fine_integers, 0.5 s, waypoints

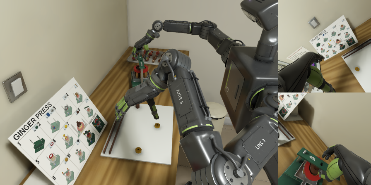R 510 -518 206, 0 1 -100, 98 18 0, 40, tips 15 19 124, 23 74 125, 6 74 125, -10 40 66, -22 39 59. L 449 195 307, 0 0 -100, -100 0 0, 96, tips 15 12 123, 21 -106 124, 4 -106 125, -13 -107 122, -28 -104 102. Base. Camera 385 726 736, 9 -84 -54, -99 -11 -1
51038,-51781,20609,-20008,-24114,-91,3986,1507,1920,12385,2349,7409,12521,581,7403,12502,-982,4000,6593,-2160,3926,5920,44887,19474,30716,22213,-22188,-31,9600,1502,1197,12309,2112,-10564,12424,402,-10618,12530,-1257,-10691,12154,-2816,-10436,10223,0,0,0

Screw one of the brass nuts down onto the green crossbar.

51013,-51731,20562,-20009,-24117,-91,5175,1506,116,12601,1951,9531,12740,480,5187,10501,-988,4009,6558,-2136,3911,5973,44888,19477,30714,22211,-22187,-31,9600,1501,1196,12309,2112,-10563,12425,402,-10616,12531,-1257,-10692,12153,-2816,-10435,10223,0,-1,1
